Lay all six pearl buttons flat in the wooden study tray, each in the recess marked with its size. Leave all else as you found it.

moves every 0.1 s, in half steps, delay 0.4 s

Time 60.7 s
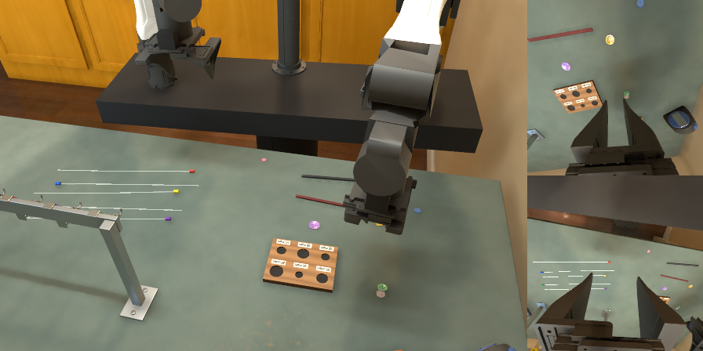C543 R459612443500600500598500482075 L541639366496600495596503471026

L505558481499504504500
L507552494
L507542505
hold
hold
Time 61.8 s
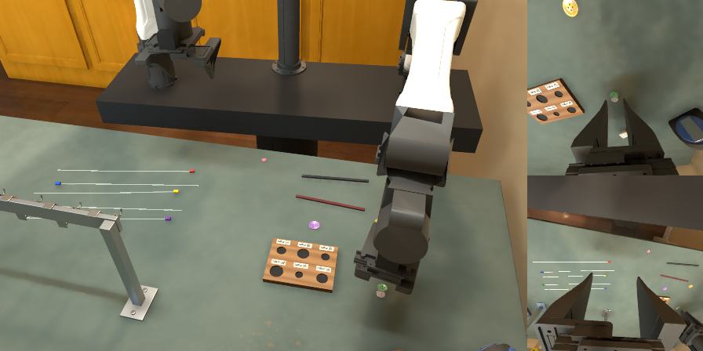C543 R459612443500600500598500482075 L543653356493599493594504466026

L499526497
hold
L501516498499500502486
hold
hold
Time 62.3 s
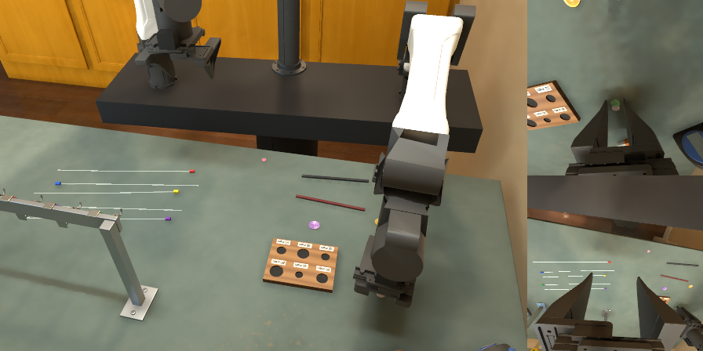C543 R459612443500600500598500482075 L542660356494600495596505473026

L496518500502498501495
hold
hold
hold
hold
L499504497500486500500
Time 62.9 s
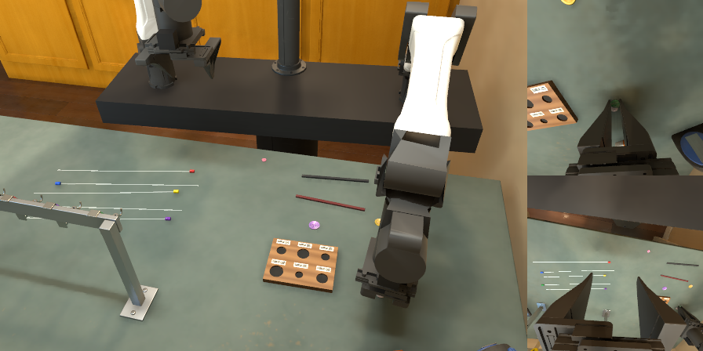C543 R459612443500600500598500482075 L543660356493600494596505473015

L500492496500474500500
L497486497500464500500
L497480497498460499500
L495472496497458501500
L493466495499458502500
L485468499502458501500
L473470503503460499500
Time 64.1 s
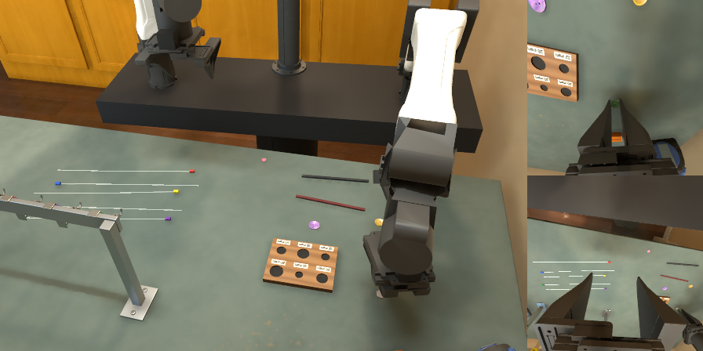C543 R459612443500600500598500482075 L538654356497600495597504523015

L459508508504460500500
L463506507504460500500
L464500504500458500500
L464504504502458501500
L467508507506458500500
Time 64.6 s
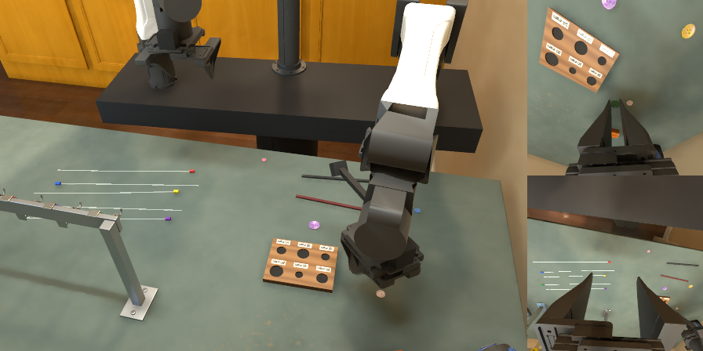C543 R459612443500600500598500482075 L529650357499600496584503554015

L470504506506460500500
L472496500501460503500
L475506503502460501500
L483518506507458498500
L492516503509456499500
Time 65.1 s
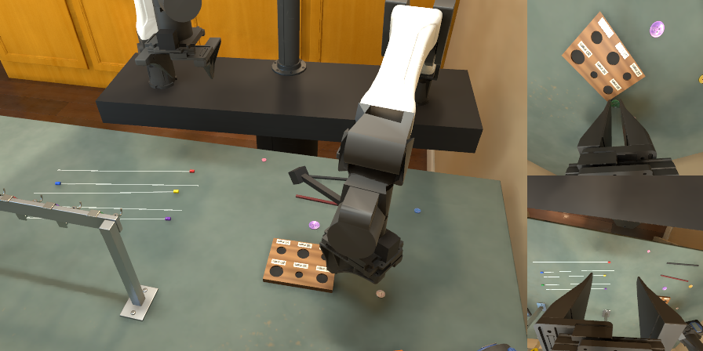C543 R459612443500600500598500482075 L521652358499600499561501579015

L500502494504456500500
L498500495503458499500
L498504499504460500500
L494504504504472501500
L492502505502484501500
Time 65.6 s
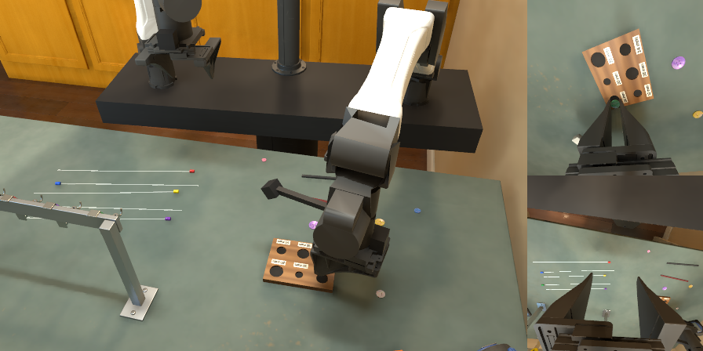C543 R459612443500600500598500482075 L517654358499600502530499595015

L495496502
hold
hold
hold
L500496500
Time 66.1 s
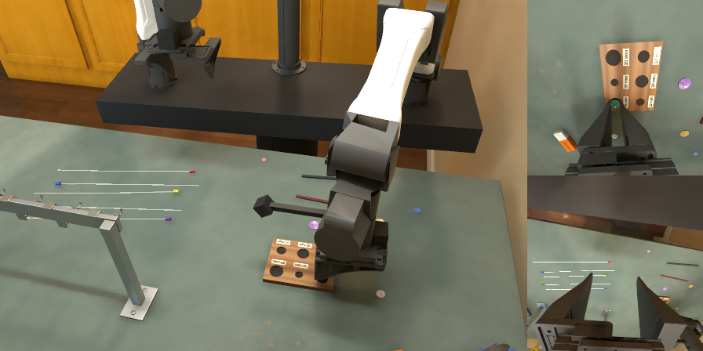C543 R459612443500600500598500482075 L517656358500600504507496600015

L505498498499502502500
L500500500499504502500
L501500498
L501500498
hold
hold
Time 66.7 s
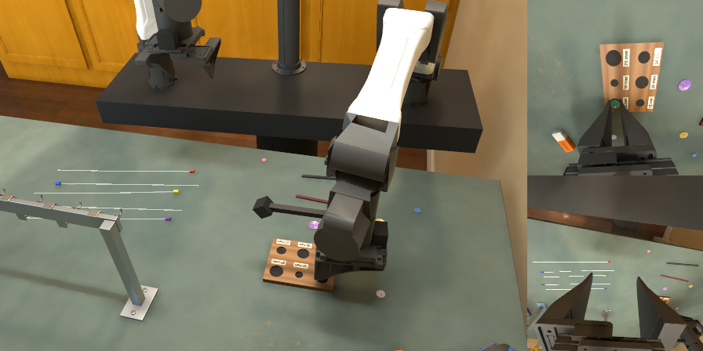C543 R459612443500600500598500482075 L517657358499600504508496600015

L503500499
L503502497
L503502499
hold
hold
hold
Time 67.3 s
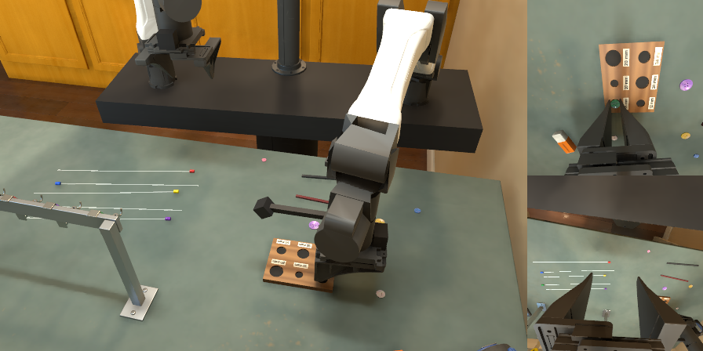C543 R459612443500600500598500482075 L518657358499600504508496600015

L503498499
hold
hold
L501498498499502502500
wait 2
L501496498500500500510
L501496498500500500506
L503496497
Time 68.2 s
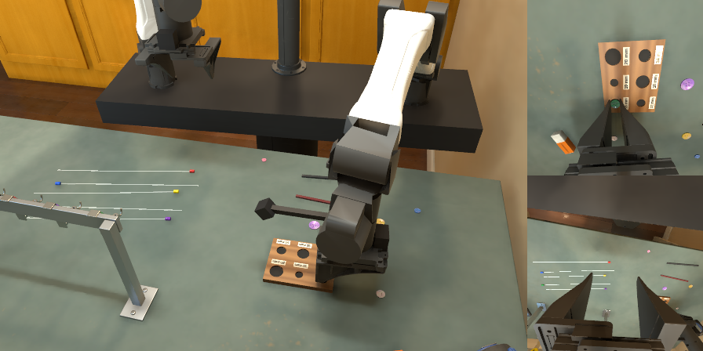C543 R459612443500600500598500482075 L518658358499600504508496600015

hold
hold
hold
hold
L497482507
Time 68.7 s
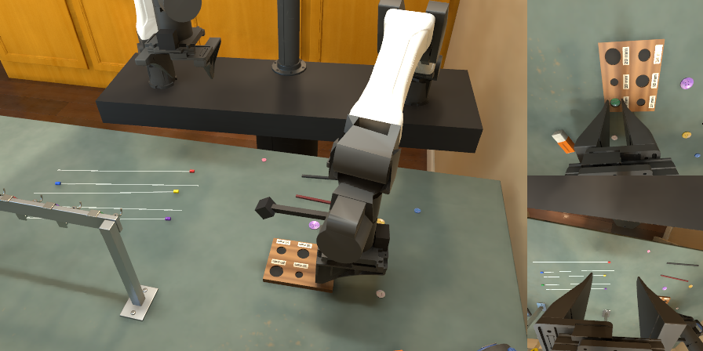C543 R459612443500600500598500482075 L518657358499600504509496600021

L494464517500502500510
L497460531
L496466544
L498480555500502500500
L499490558503504499500
L502494563
L501494565503504499500
L501494569503506499500
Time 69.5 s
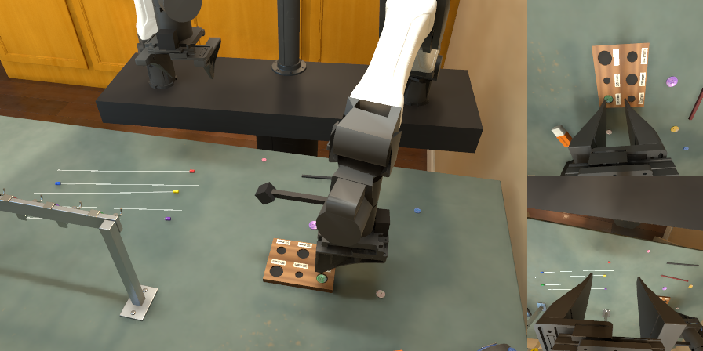C543 R459612443500600500598500482075 L517651364499600504509496599031

L500496568501506498500
L501508565501506498500
L502520556
L501530537503502499500
L500536522503502499500
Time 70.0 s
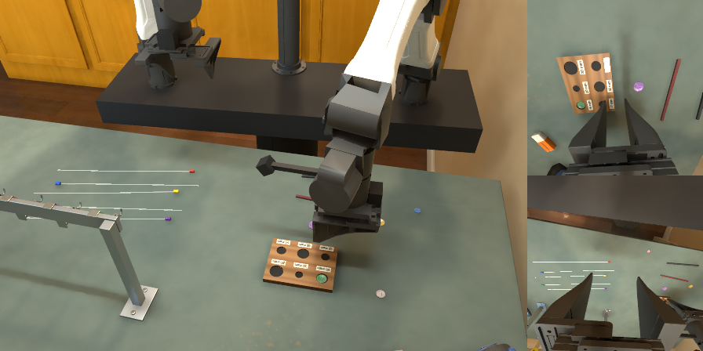C543 R459612443500600500598500482075 L518651379500600506514494599031

L499524508
L500514504
hold
hold
L499516508503500499500
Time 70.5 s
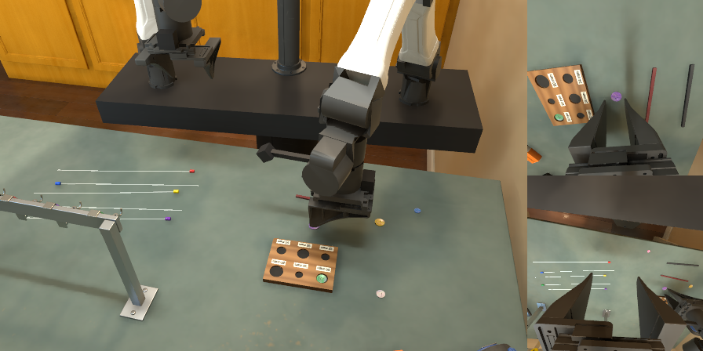C543 R459612443500600500598500482075 L518657388501600507517493598031

L500524511503500497500
L501528509
L500524504
hold
L499516502500502500486
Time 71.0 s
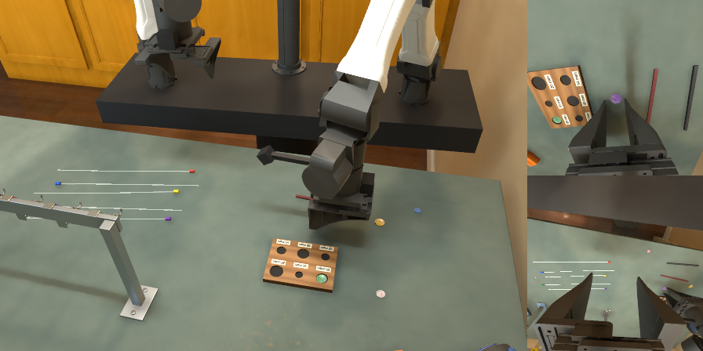C543 R459612443500600500598500482075 L518658389501600507517493598031

hold
L500514506
L502514505503500499495
L502516505
hold
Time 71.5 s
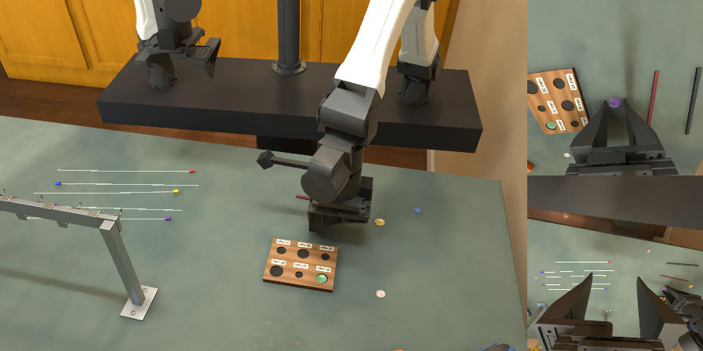C543 R459612443500600500598500482075 L518660389501600508517492598019

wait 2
L497486501500500500500
L491460495497502501500
L483444478495502502500
L469446458
L457460439492502505500
L451484432492502505500
L456502436492502505500
L458510443492502503500
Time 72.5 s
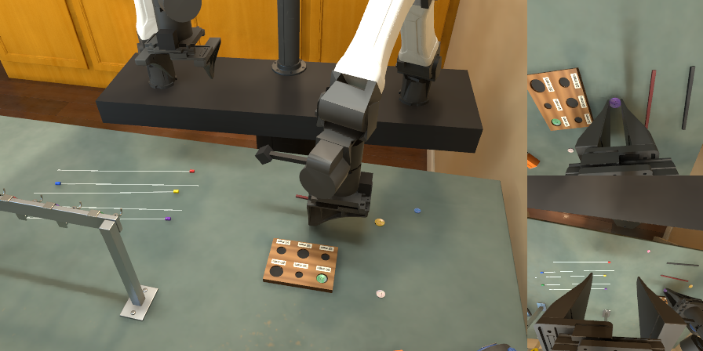C543 R459612443500600500598500482075 L516655387501600507518493598019

L460508448493502502500
L461506451495502502500
L464510454494502504500
L470518461494502504500
L480528475
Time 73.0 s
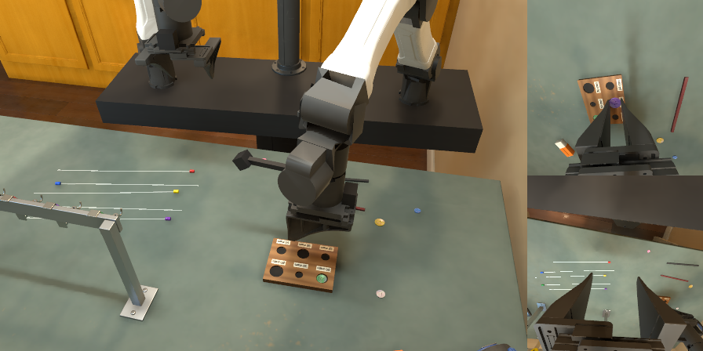C543 R459612443500600500598500482075 L507651373497600500519500598019

L489532489
L496526499
L497516501
hold
hold
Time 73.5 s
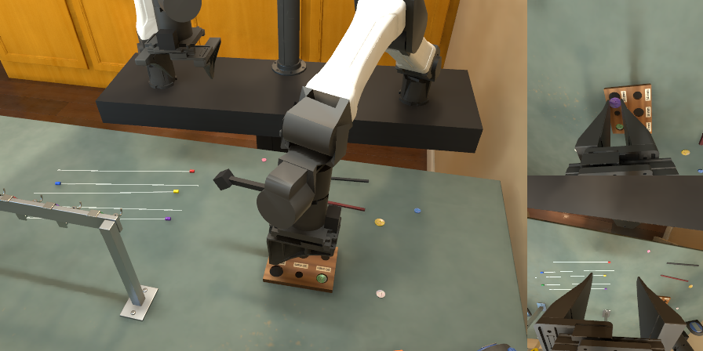C543 R459612443500600500598500482075 L499654363494600496519505598019

L505512498500498500500
L511516494500494500500
L507518498
L505512498
L503508497
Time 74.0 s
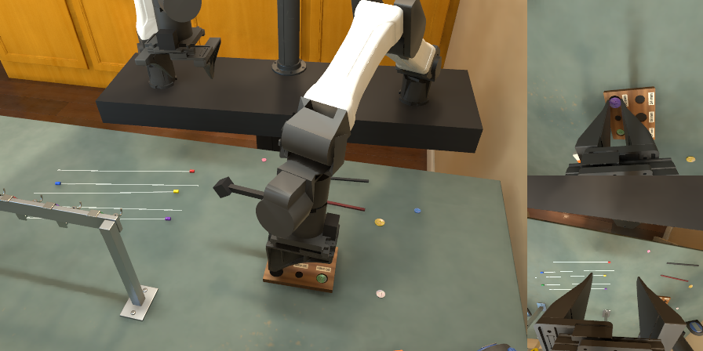C543 R459612443500600500598500482075 L499656362494600495519506598019

hold
L505506498
hold
L505506498503496499500
L508506497
hold
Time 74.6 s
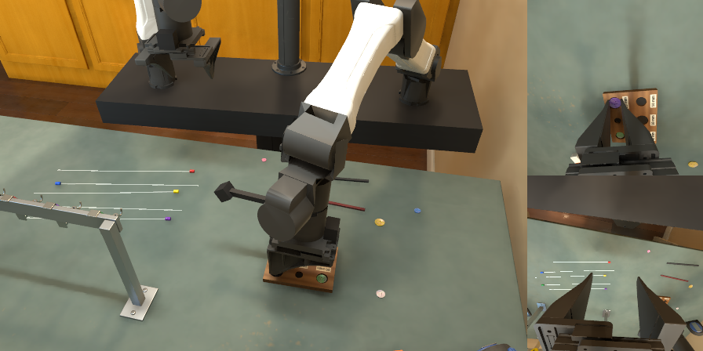C543 R459612443500600500598500482075 L500658362494600495517506598019

hold
hold
L504506500500500500510
L505506498500500500506
hold
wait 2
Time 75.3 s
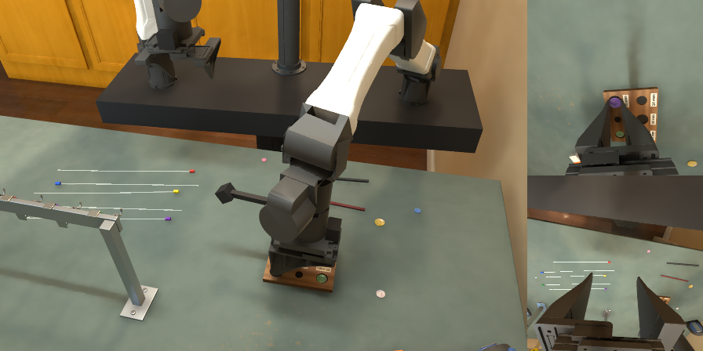C543 R459612443500600500598500482075 L501658362494600495516505599019

hold
L509484505
L514464508500500500504
L527456514500498500500
L538460523501496498500
L548472531503494499500
L554484533503494499500
